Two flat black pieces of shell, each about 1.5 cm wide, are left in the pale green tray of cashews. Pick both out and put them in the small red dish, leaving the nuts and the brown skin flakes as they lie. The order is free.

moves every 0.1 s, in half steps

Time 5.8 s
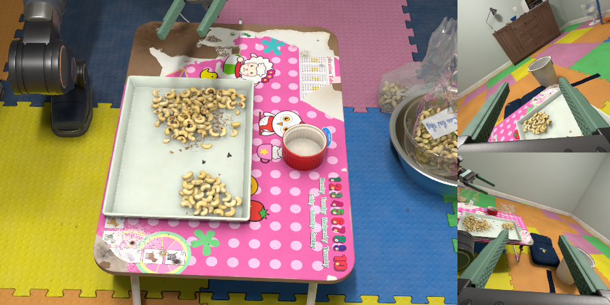C548 R347706515590510457461472412080e300707612 L480724521464512408417540538080e441703613

L500500500500500500460
L503508497508496500460
L507522496523488501460
L509538494531484503460
L512550491533484503460
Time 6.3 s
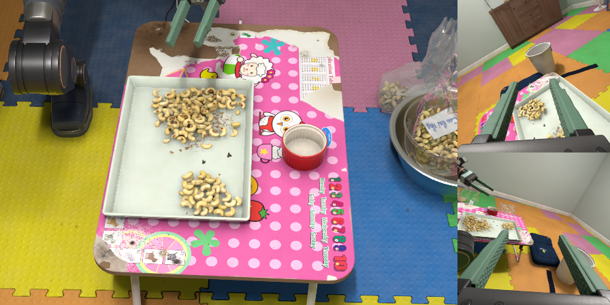C548 R347706515590510457461472412080e300707612 L481730520472528408413532537045e440701615

L514556489533484503467
L514556487533484503500
L514556489535484503500
L512556489535484503500
L512556487533484503500
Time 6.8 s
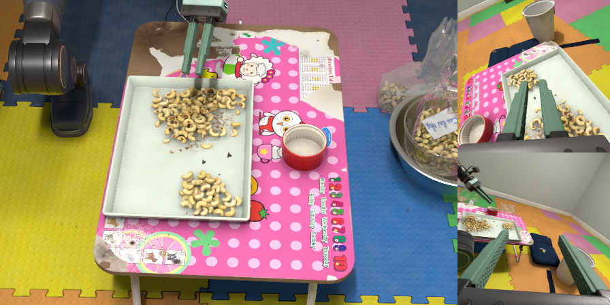C548 R347706515590510457461472412080e300707612 L485744517483553417407520532017e445699616

L511556485533484503500
L509556486535482503500
L507556486536482505500
L505554485536484505500
L505550487533484503500
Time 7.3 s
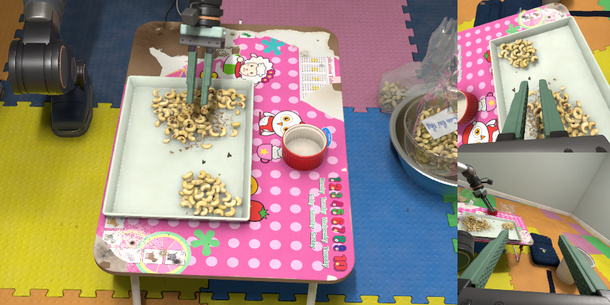C548 R347706515590510457461472412080e300707612 L487759513492577436403508521017e453700609

L504542489533484503500
L502534489535484503500
L500526492535484503500
L501520494533482503500
L502514498525486501500
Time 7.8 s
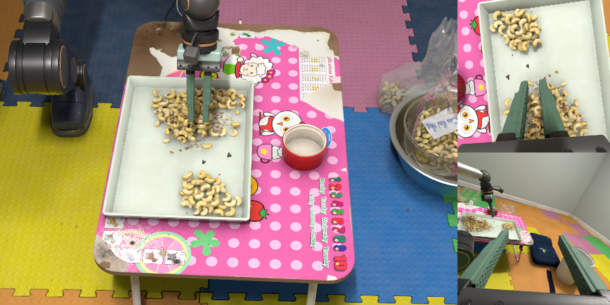C548 R347706515590510457461472412080e300707612 L488768510498594465400500505017e457704596

hold
hold
L500502498500500502496
L502512481
L506526464500500500500
